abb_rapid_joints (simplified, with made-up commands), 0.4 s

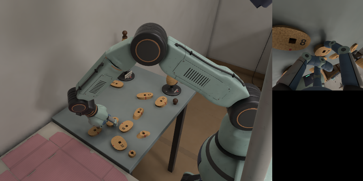R joints -20 46 86 -29 63 147, 477 81 837, -14 -47 -87, -26 -83 49, 42, tips 0 28 102, 26 13 150, -26 13 149. Torso joints 261. Base. Camera 37 634 1576, 37 -70 -61, -88 -48 1
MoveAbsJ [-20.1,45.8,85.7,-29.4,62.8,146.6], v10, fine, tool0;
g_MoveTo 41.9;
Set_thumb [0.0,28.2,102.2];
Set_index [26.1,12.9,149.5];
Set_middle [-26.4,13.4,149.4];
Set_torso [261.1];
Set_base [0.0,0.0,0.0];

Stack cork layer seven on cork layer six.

MoveAbsJ [-16.1,35.0,94.6,-31.7,63.2,141.5], v300, fine, tool0;
g_MoveTo 27.0;
Set_thumb [0.0,28.1,102.2];
Set_index [19.4,11.6,148.1];
Set_middle [-20.2,12.1,148.3];
